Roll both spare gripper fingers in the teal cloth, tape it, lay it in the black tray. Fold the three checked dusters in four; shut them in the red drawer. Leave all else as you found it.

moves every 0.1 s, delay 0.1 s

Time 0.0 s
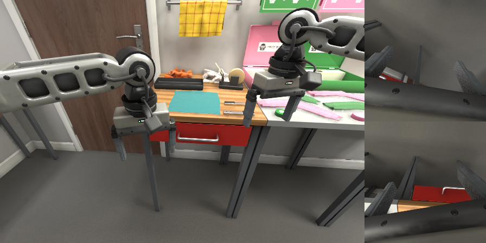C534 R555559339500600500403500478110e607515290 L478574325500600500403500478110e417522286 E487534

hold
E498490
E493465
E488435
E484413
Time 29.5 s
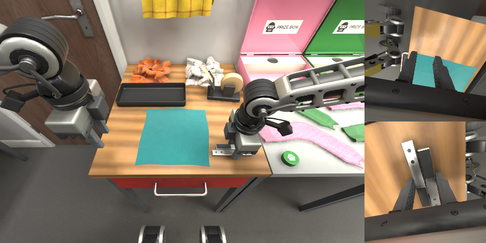C552 R538610309500600500500500400037e600522293 L451581302500600499500501600030e384513278 E500552

R490487502
R481491504
R472495506e484515513
R468498506500499500500e487547509
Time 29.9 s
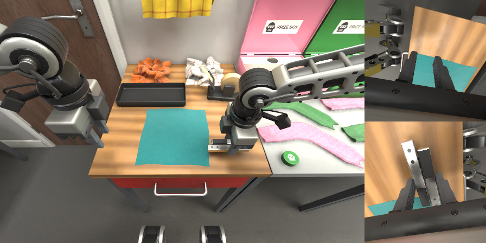C552 R531604311500600500500500400037e595523297 L451581302500600500500500600030e384513278 E500552

R469500507e485560506
R469501507e479553505
R465499507e470543506
R462499507e465533507
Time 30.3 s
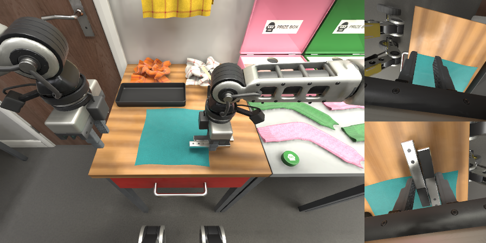C552 R519604313500600500501500400037e589541299 L451581302500600499500501600030e384513278 E500552

R461500508e462522508
R462500508e463512508
R465500507
R473502506
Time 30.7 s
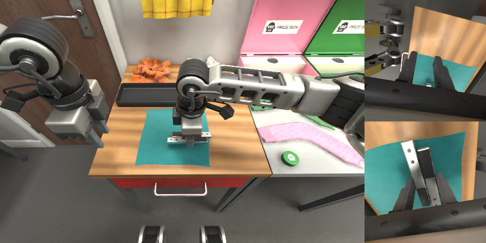C552 R500604317500600500501500400037e569552303 L451581302500600500500500600030e384513278 E500552

R482505504
R490507502
R494508501
R497507501
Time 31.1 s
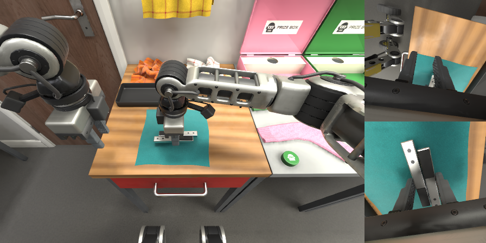C552 R494606318500600500501500400037e564553304 L451581302500600499500501600030e384513278 E500552

R499503501500501500500
hold
R500499500500500500500
hold
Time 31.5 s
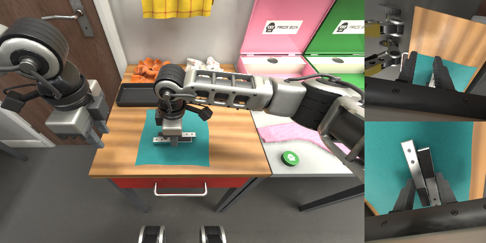C552 R493608319500600500500500400037e563553304 L451581302500600500500500600030e384513278 E500552

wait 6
R500501500
R500502500
R500502500
R500502500
R500502500
